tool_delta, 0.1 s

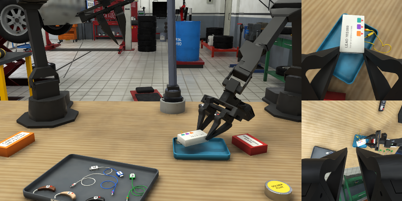R -85 69 805, 37 93 0, 90 -36 23, 18. L 153 329 757, -53 81 -25, -42 0 91, 43. Camera 374, 0 29 96, 100 0 0

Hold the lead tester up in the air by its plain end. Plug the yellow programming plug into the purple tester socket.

R500500500500500500500 L499500501500500500490
